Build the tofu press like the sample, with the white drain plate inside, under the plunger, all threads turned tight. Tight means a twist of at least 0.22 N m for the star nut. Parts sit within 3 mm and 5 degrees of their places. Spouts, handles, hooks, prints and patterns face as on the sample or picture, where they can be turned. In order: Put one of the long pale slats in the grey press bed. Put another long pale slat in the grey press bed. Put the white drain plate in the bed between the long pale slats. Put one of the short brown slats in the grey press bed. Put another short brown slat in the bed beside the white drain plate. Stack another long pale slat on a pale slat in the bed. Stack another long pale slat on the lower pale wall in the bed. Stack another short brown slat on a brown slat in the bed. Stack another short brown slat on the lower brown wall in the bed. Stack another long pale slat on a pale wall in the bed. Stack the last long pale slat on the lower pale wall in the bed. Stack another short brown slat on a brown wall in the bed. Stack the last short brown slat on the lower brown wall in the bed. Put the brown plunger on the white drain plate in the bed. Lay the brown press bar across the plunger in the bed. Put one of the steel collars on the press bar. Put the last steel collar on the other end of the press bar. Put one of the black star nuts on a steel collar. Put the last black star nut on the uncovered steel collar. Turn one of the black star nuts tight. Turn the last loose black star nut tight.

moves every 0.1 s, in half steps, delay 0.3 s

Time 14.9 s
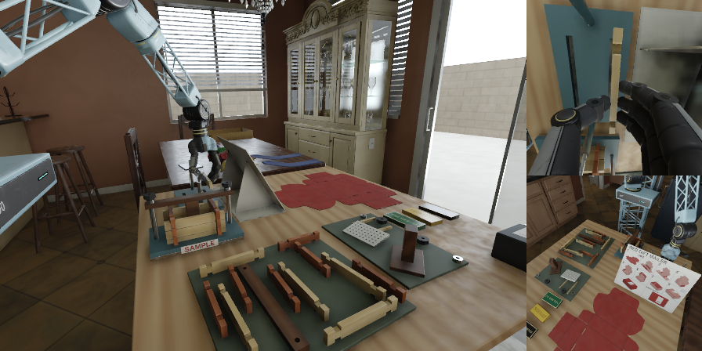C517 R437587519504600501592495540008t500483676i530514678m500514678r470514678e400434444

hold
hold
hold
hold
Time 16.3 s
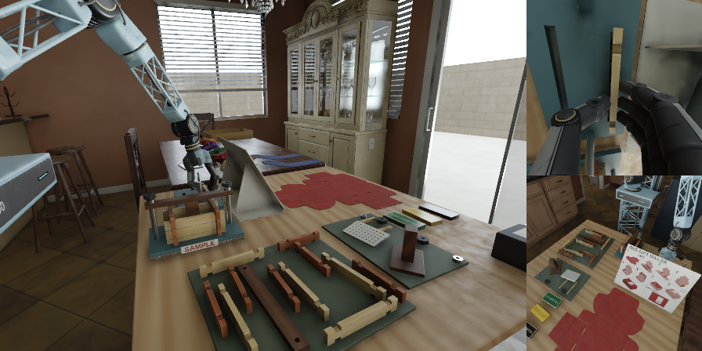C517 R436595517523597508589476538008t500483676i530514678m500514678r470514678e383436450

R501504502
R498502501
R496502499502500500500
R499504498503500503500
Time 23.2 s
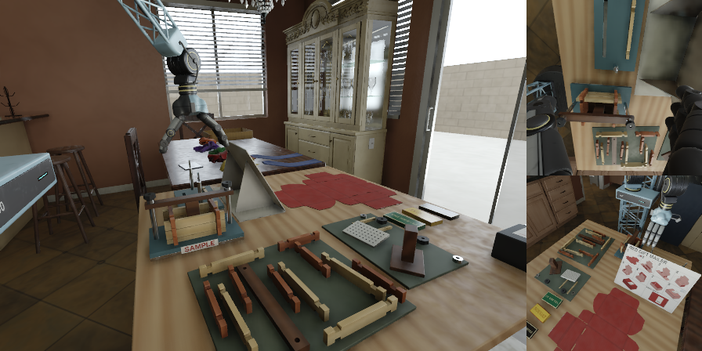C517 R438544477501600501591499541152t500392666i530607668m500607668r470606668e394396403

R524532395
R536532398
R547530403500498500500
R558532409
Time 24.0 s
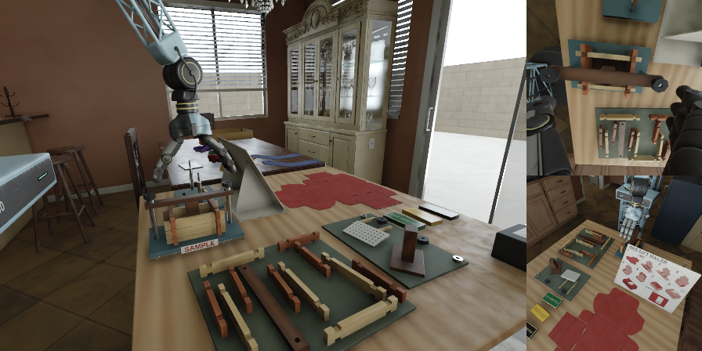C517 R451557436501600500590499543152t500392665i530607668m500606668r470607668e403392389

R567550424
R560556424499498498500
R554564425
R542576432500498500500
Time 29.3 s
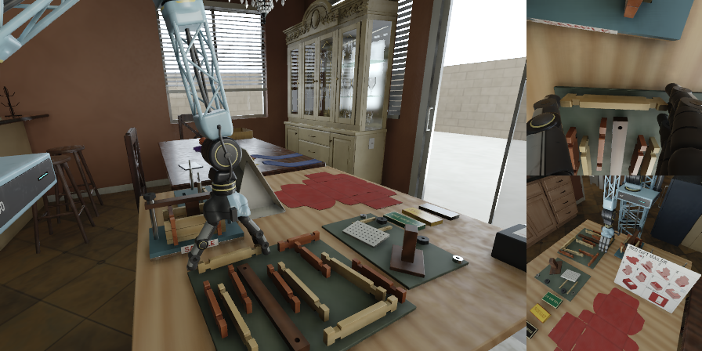C517 R474602406500600500589500546152t500397670i530594676m500602672r470594676e446421392

Rt500493495i500511492m500504496r500511492
Rt500497497
Rt500500499
Rt500501500
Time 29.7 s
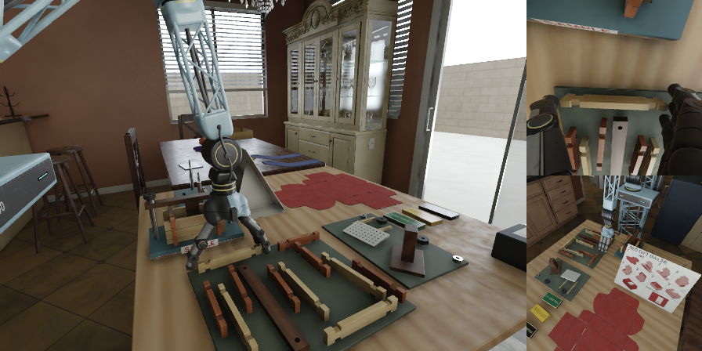C517 R474602406500600500589500546152t500393666i530601672m500606669r470601672e446421392

Rt500500501m500499501
Rm500499500
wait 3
R500484500t500507504i500497502m500498502r500497502
R500466500t500510507i500493505m500494505r500493505
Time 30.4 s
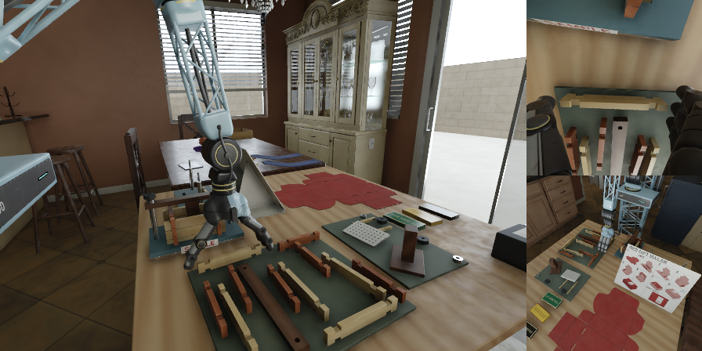C517 R474602406500600500589500546152t500391666i530607667m500606667r470607667e446421392

R498446500t500513508i500490507m500491507r500490507
R498434500t500512507i500489507m500489507r500489507
R500426500500498500500t500512505i500489507m500488507r500489507
R500422500500496500500t500511503i500489505m500488505r500489505
R500426500500492502500i500489503m500489503r500489503
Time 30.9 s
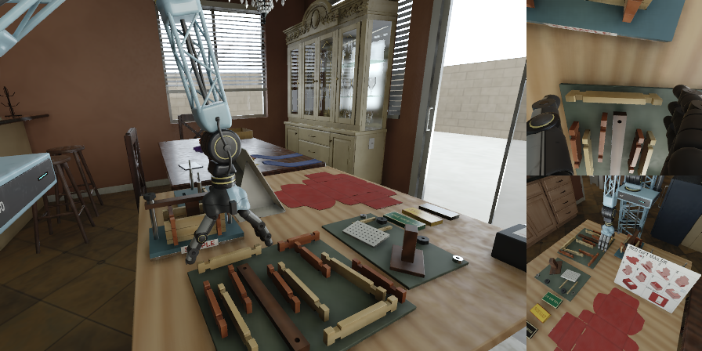C517 R474595406500600500589500546152t500400672i530600672m500600672r470600672e440414389

R500436500500488502500t500502501i500489501m500490501r500489501
R500458498500480502500t500497500i500489500m500490500r500489500
R500476500500472500500i500490500m500490500r500490500
R500486500500468500500t500502500i500490500m500489500r500490500
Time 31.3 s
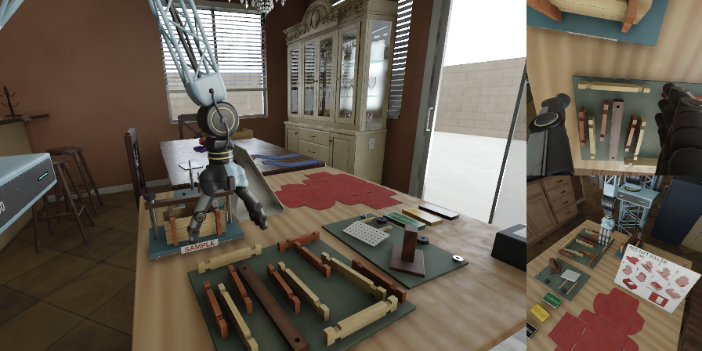C517 R474579406500600500587500549150t500412676i530586678m500586678r470586678e430404382

R500486500500468500500t500507500i500489500m500489500r500489500
R500486498500468500500t500510500i500489500m500489500r500489500
R500486500500468500500t500511500i500489500m500489500r500489500
R500486500500468500500t500511500i500489500m500489500r500489500
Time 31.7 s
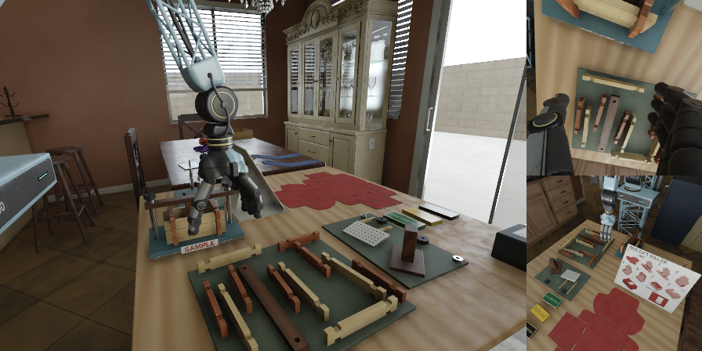C517 R474574406500600500576500565140t500411676i530573678m500573678r470573678e428401378

R500486500500468500500t500512500i500489500m500489500r500489500
R500486498500468502500t500512500i500489500m500489500r500489500
R500486500500468502500t500512500i500489500m500489500r500489500
R500484500500468500500t500512499i500488500m500488500r500488500
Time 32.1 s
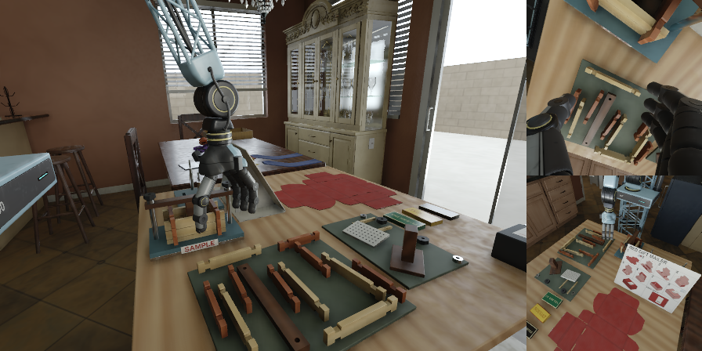C517 R474572406500600500561500579117t500421677i530562678m500562678r470562678e428400375

R500484500500468500500t500512500i500488500m500488500r500488500
R500486498500468500500t500512500i500488500m500488500r500488500
R500488500500468500500t500512500i500488500m500488500r500488500
R500494500500468500500t500511500i500488500m500488500r500488500
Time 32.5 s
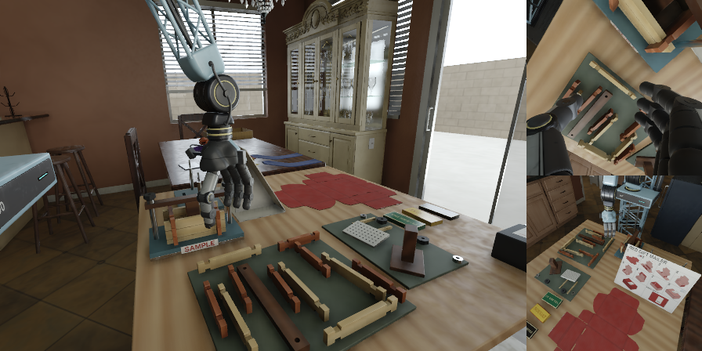C517 R474569406500600500541500591092t500434677i530549678m500549678r470549678e427399372

R500502500500468500500t500510500i500488500m500488500r500488500
R502510500500468500500t500511500i500488500m500488500r500488500
R500512500500468500500t500511500i500494500m500494500r500494500
R500512500500468500500t500512500i500494500m500494500r500494500
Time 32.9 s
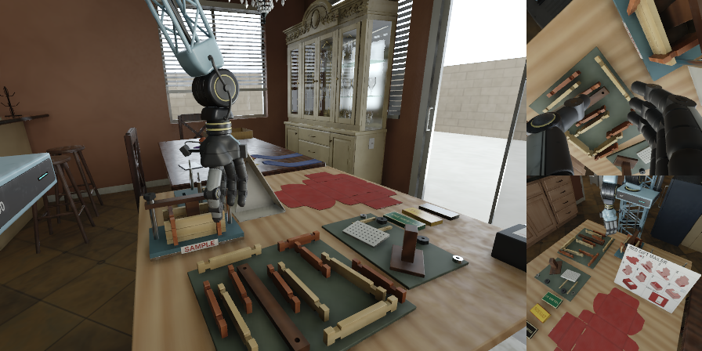C517 R474566406500600500516500599062t500449676i530533678m500533678r470533678e427398367

R500514500500468500500t500512500
R500514500500468500500t500513500
R500514500500468500500t500513500
R500514500500468500500t500504499i500498499m500498499r500498499
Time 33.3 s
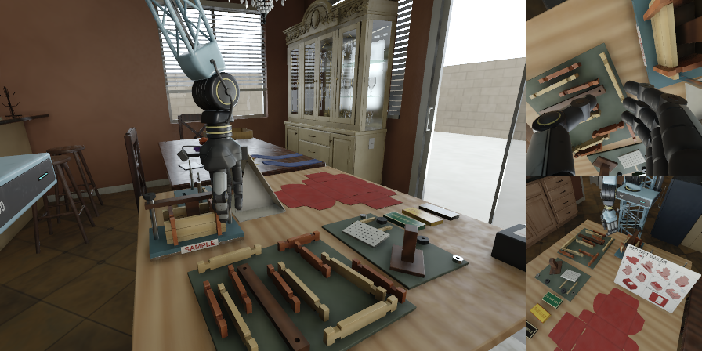C517 R474569406500600500493500600041t500460676i530524679m500524678r470524679e431400366

R500516498500468500500t500509497i500495498m500495498r500495498
R500524500500470500500t500503500i500500499m500500499r500500499
R500534500500476500500t500504499i500499500m500499500r500499500
R500548500500482500500t500507498i500498499m500498499r500498499
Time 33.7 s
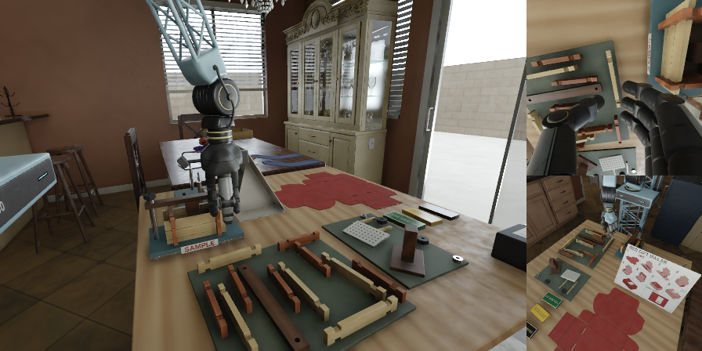C517 R474571406500600500473500596027t500472676i530522678m500522678r470522678e433401365

R500556500500488500500t500500501i500502501m500502501r500502501
R500562500t500500501m500502501
R500560500
R500550500
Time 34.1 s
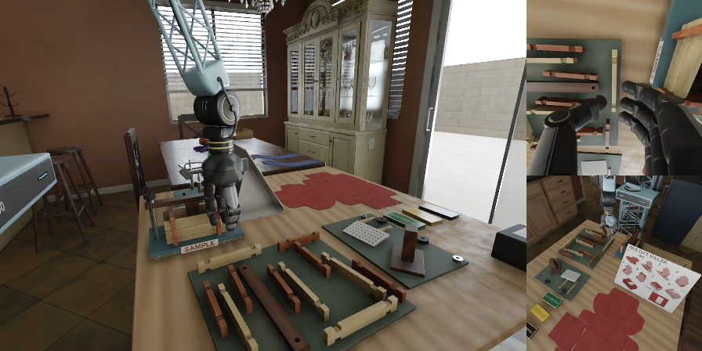C517 R474580405500600500455500589019t500477675i530519677m500519677r470519677e441407367

R500536500
R500520500
hold
hold
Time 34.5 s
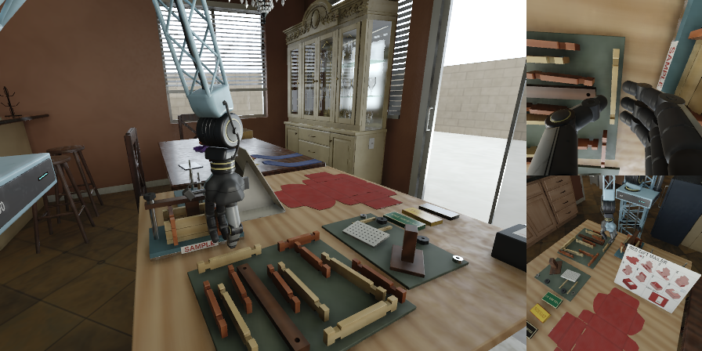C517 R474591406499600500454500589023t500476676i530522678m500522678r470522678e447414373

hold
R500512498
R501524496500500498500
R500532498
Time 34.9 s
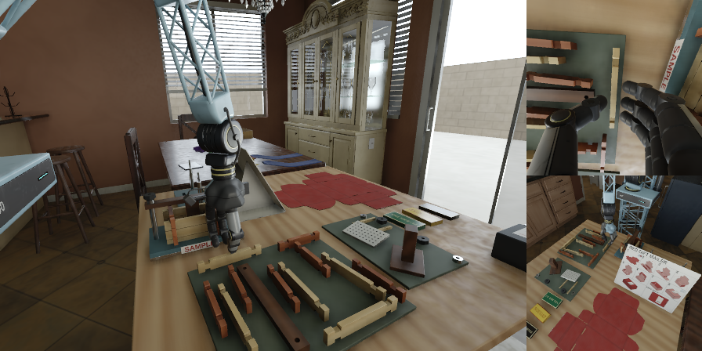C517 R474593406500600500454500589023t500476676i530522678m500522678r470522678e448415374

R500530500
R500526500
R499520498
R498512500
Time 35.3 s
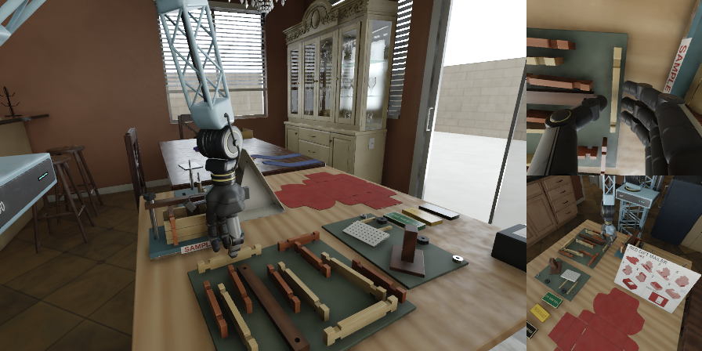C517 R474597405500600500454500589023t500476676i530522678m500522678r470522678e450418378

hold
R500500500
hold
hold
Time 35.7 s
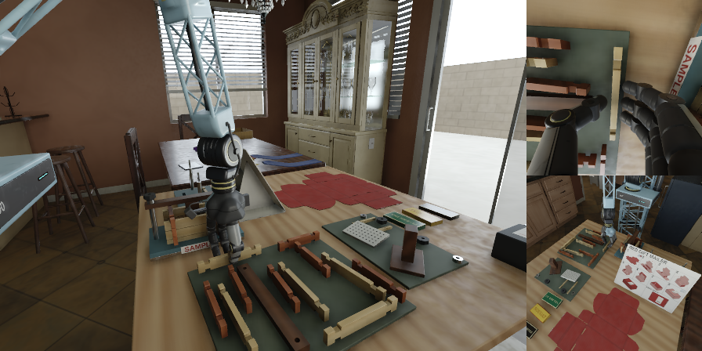C517 R474601405500600500454500589023t500476676i530522678m500522678r470522678e451421380

hold
Rt500504500i500496500m500496500r500496500
Rt500505500i500495500m500495500r500495500
Rt500505500i500495500m500495500r500495500
Rt500505500i500495500m500495500r500495500
Rt500505500i500495500m500495500r500495500
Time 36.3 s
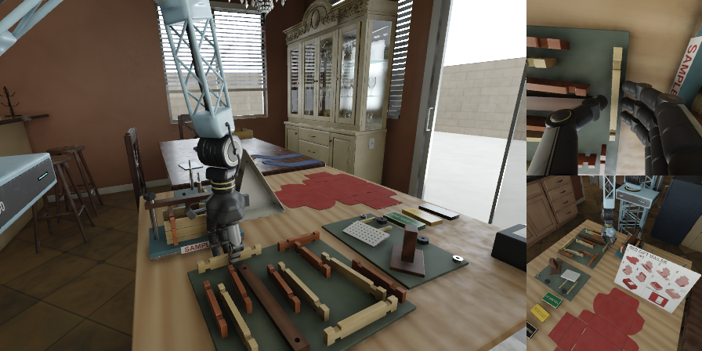C517 R474601405501600500454500589018t500478676i530520678m500519678r470520678e451421380

Rt500505500i500495500m500495500r500495500
Rt500501500i500494500m500498500r500494500
Rt500503499i500499499m500498499r500499499
Rt500506497i500498498m500497498r500498498
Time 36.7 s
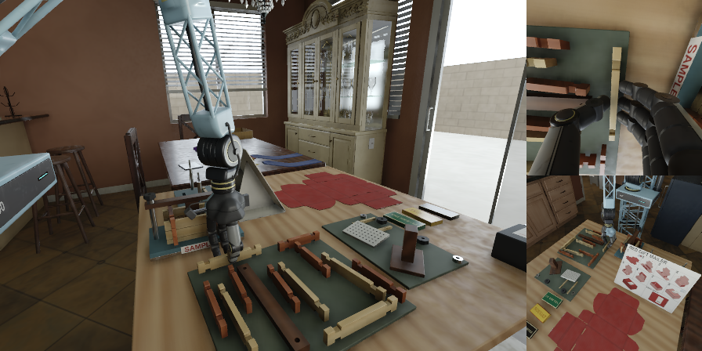C517 R474601405501600500454500589010t500482676i530515678m500515679r470515678e451420380

Rt500510496i500497498m500496498r500497498
Rt500509496
Rt500508497
hold
hold
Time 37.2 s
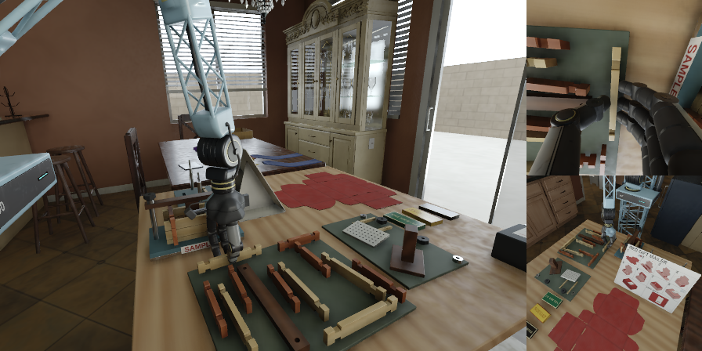C517 R474601405501600500454500589008t500483676i530514678m500514678r470514678e451421380

R500484500
R500466500
R500440500
R500422500
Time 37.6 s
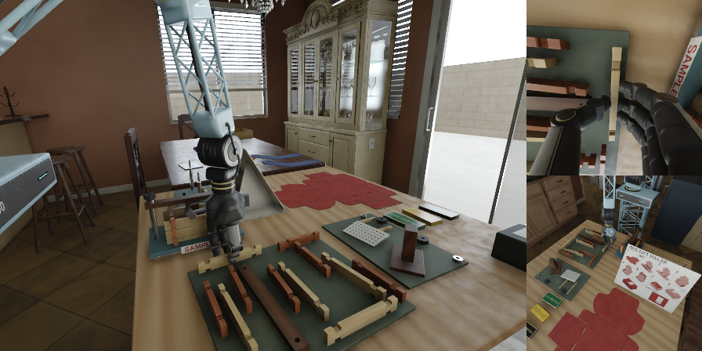C517 R474600405501600500454500589008t500483676i530515678m500514678r470515678e451420379

R500402498
R500392498
R498386501
R494390509500504502500
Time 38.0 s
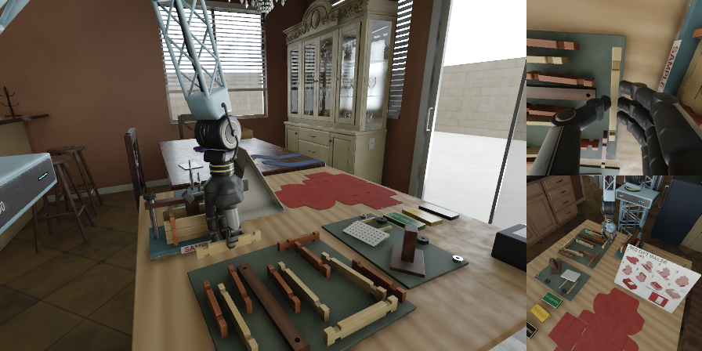C517 R474585405501600500454500589008t500483676i530515678m500514678r470515678e443409370

R482406532500516502500
R466428560500530502500
R454452583500538502500
R450470593502540500500
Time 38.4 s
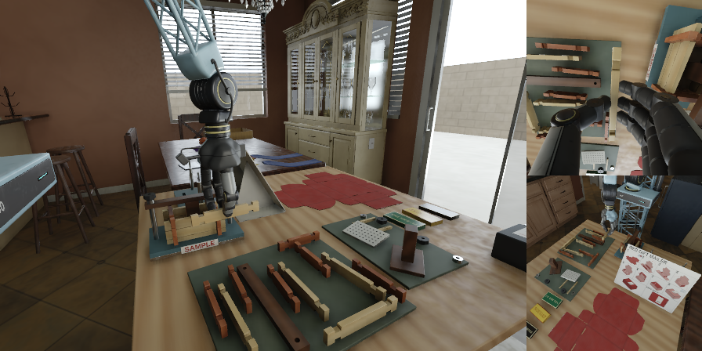C517 R473563407501600500458500591008t500483676i530514678m500514678r470514678e428397361

R447486596502540500500
R447494596502540500500
R445498597502538500500
R445498596502538500500
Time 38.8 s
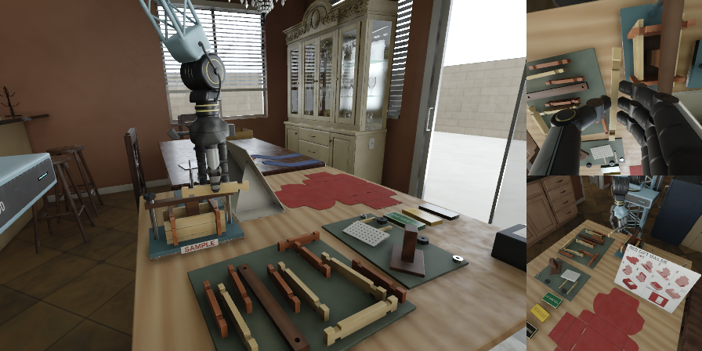C517 R463556425501600500484500599008t500483676i530514678m500514678r470514678e419394370

R445498595502540500500
R447498596502540500500
R447498596502538500500
R447498596502538499500
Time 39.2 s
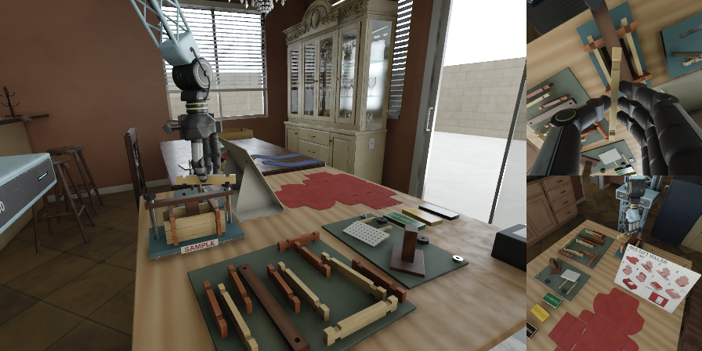C517 R452555445501600500513500599008t500483676i530514678m500514678r470514678e414395383

R447498596502540499500
R445498595502540499500
R446498594504538501500
R445498595504538501500
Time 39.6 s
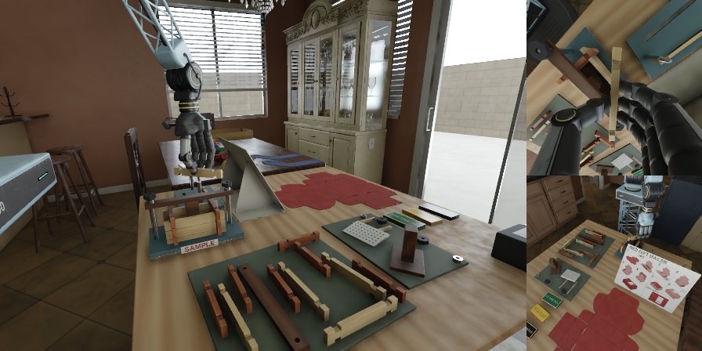C517 R441555465501600501540499592008t500483676i530515678m500514678r470515678e408397396

R447498596502540499500
R445498595500540498500
R445502595502538499500
R447506594502538499500
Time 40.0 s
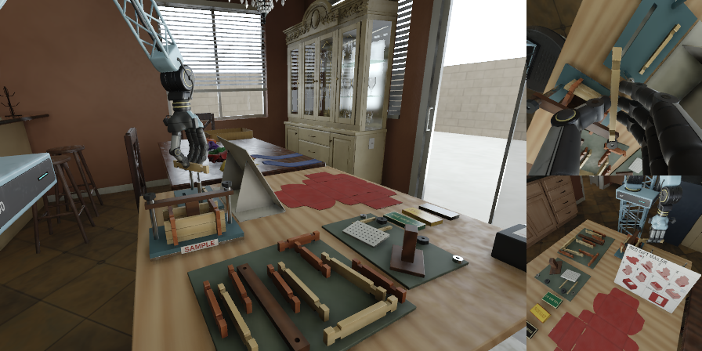C517 R430555484502600501564498577008t500483676i530514678m500514678r470514678e402401408

R448518592502538499500
R451534587502538499500
R463562567502534500500
R475586543502528500500
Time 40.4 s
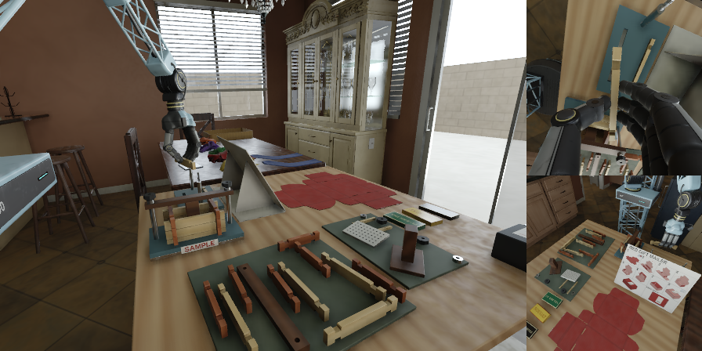C517 R419557504503600501582497557008t500483676i530514678m500514678r470514678e394408421

R491604518502516499500
R497610505
R502604499
R502592499
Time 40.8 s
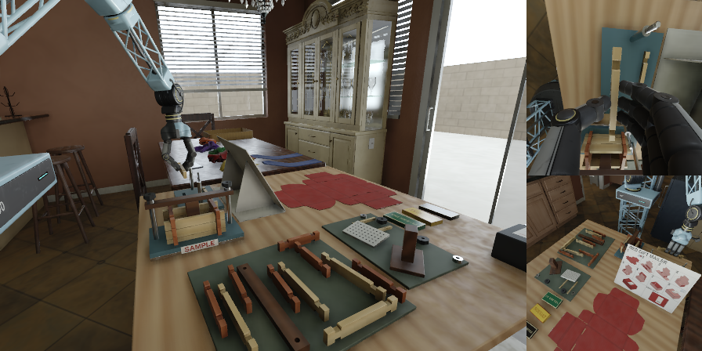C517 R413573514504600500592497539008t500483676i530514678m500514678r470515678e390420435

R500568498
R499546498
R500522498
R500508498500500500500
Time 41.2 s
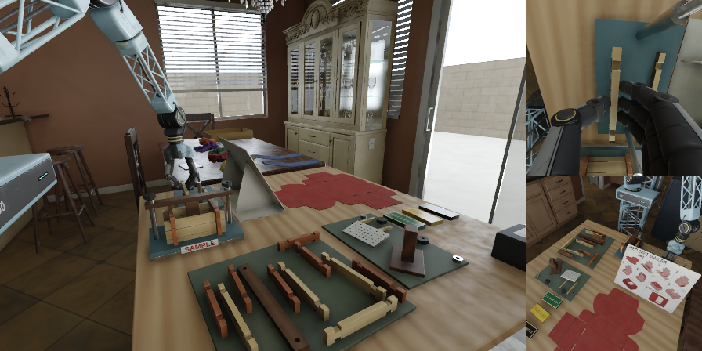C517 R413592514504600501592496539008t500483676i530514678m500514678r470515678e392431444

hold
hold
hold
hold
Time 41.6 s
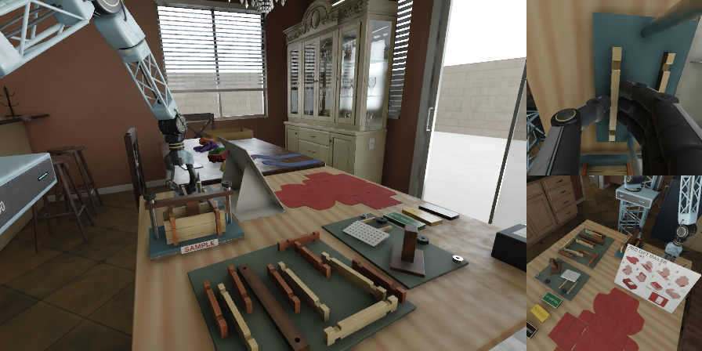C517 R413595514504600501592496539008t500483676i530514678m500514678r470515678e392433445

R502500500499500506500
R506502501493500513500
R510504500489500520500
R510504501488500524500
R510502500490500524500
R512502501490500524500
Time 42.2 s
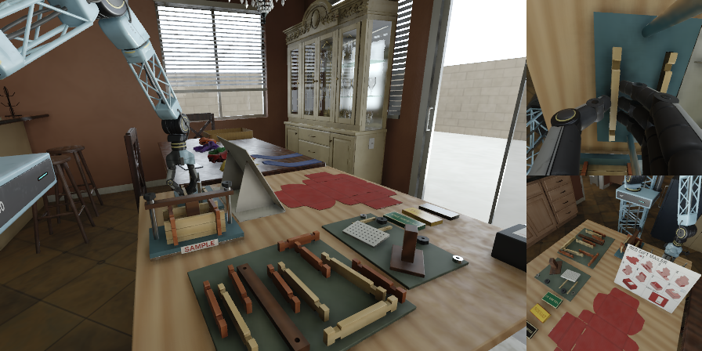C517 R413595514499600498592502539008t500483676i530514678m500514678r470515678e396434445

R508506502491500518500t500507498i500495498r500495498
R504508501
R500508502
hold
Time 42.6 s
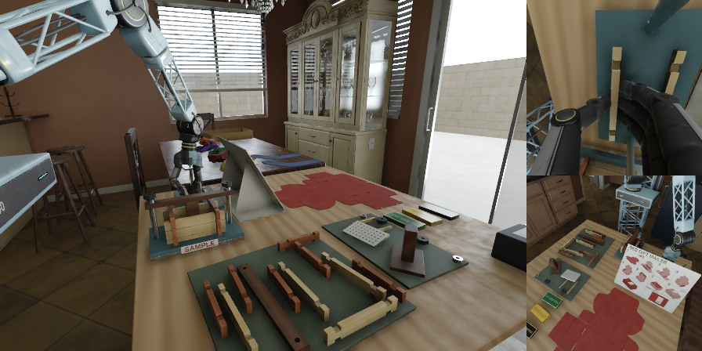C517 R415596514481598489590522538008t500483676i530514678m500514678r470514678e411442445

R501502502
R500502500501500502500
R500502498503500503500
R502502499504500499500
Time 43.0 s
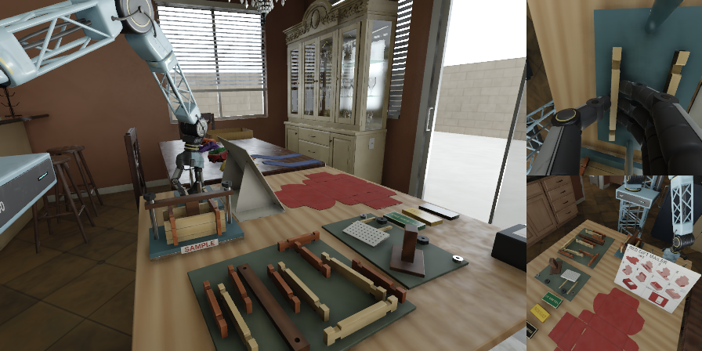C517 R415597515480597489590523538008t500483676i530514678m500514678r470514678e411444445

R502500500503500497500
R500500500501500496500
R500502500504500493500
R497502497506500485500
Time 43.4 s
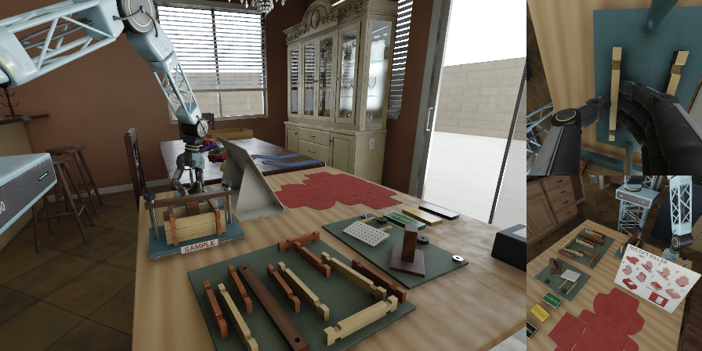C517 R415597515480598491590522539008t500483676i530514678m500514678r470514678e412443445

R493502496509500480500
R493504496510500478500
R493504496510500478500
R490504498510500478500
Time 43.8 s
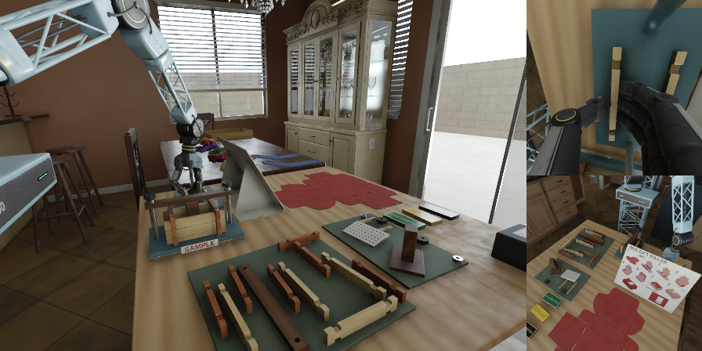C517 R415598514489599494591512539008t500483676i530514678m500514678r470514678e406440445

R492502498507500481500
R497502497
R500500498501500496500
hold
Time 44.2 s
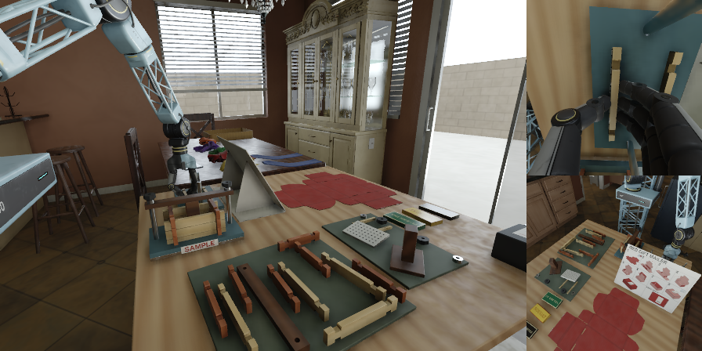C517 R413599514503600501592497540008t500483676i530514678m500514678r470514678e394436447

R500498500
hold
Rt500506498i500497499m500497499r500497499
R500500500t500502500i500499500m500499500r500499500
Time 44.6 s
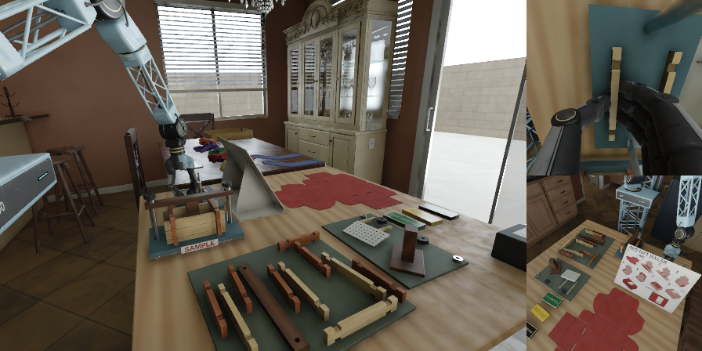C517 R413599514505600501592495540008t500483676i530514678m500514678r470514678e392435447

R500502500t500499500i500501500m500501500r500501500
hold
R500500498t500499500i500501500m500501500r500501500
R500498498t500498500i500501500m500501500r500501500
R500494500t500496500i500503500m500503500r500503500
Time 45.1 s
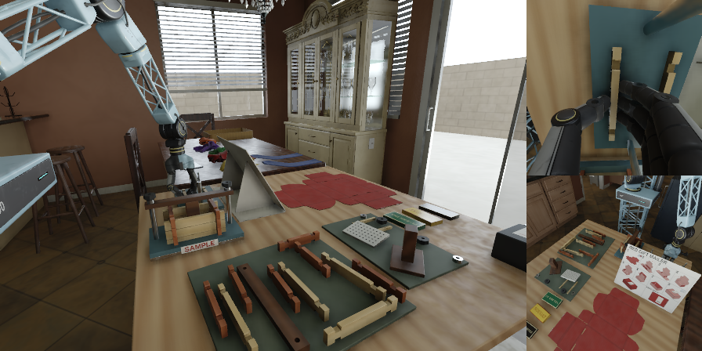C517 R414599514505600501592495540010t500483676i530515678m500515679r470515678e392435448

R500484500t500493500i500505500m500506500r500506500
R500476500t500495500
R500474498
R500480498i500502500
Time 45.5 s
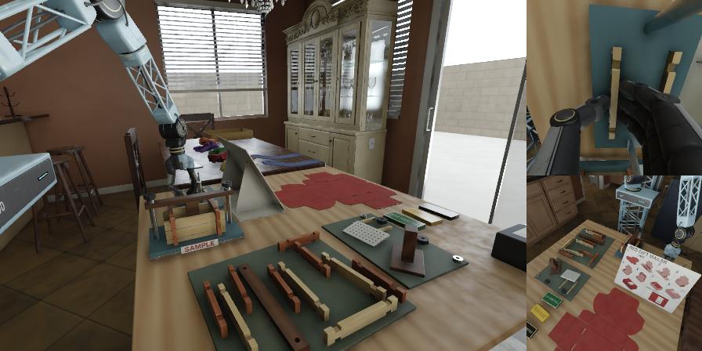C517 R414598514505600501592495540014t500480676i530517678m500517678r470517678e392434447

R500488500
hold
hold
hold
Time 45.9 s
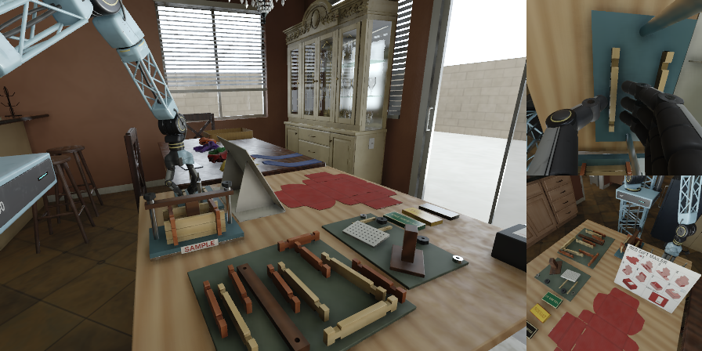C517 R414594514505600501592495540023t500476676i530521678m500522679r470522678e391432445

Rt500497501i500505501m500503501r500505501
Rt500481506i500525506m500519505r500521504
Rt500461506i500567500m500543505r500558503
Rt500442501i500581489m500554500r500582489
Rt500448496i500576475m500552495r500574481
